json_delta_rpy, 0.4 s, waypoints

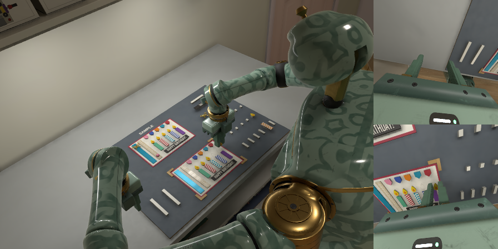R 426 -147 40, -1 0 -100, -27 -96 1, 13. L 494 270 109, 0 0 -100, -26 -96 0, 60. Base. Camera 35 591 893, 43 -60 -67, -85 -51 -8

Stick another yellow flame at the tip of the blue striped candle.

{"right": {"position": {"x": 5.6, "y": 36.4, "z": -7.7}, "rotation": {"roll": 0.2, "pitch": -0.2, "yaw": 0.1}, "grip": 0.11}, "left": {"position": {"x": 0.0, "y": -0.1, "z": 0.1}}, "base": {"forward": 0.1, "left": 0.1, "turn_left": 0.0}}
